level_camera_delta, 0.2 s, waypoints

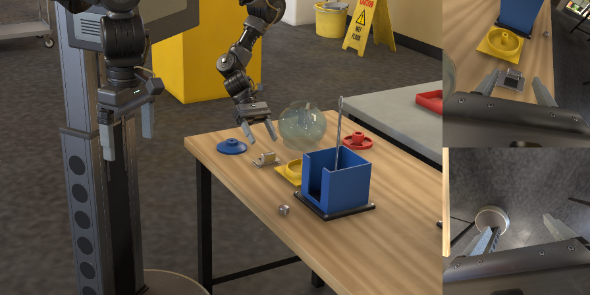R -177 522 1181, 0 100 0, -50 0 -86, 110. L 127 833 1916, 36 58 -73, -86 -9 -50, 70. Camera 909, 0 41 91, 100 0 0

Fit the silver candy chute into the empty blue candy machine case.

R500500500 L498503504499507489500
